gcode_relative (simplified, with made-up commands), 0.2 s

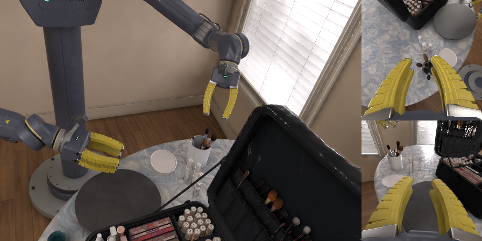R 683 -19 888, 52 81 -26, 84 -54 1, 42. L 704 310 979, 45 -44 -78, -74 -68 -5, 43. Camera 1238 -258 1505, -63 50 -60, 52 84 16

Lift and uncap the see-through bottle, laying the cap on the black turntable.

T1 G91 G1 X6.7 Y24.3 Z-10.6 A0.9 B0.0 C-0.5 S41.7
T2 G91 G1 X30.8 Y-27.8 Z-16.9 A2.9 B4.2 C1.7 S42.3
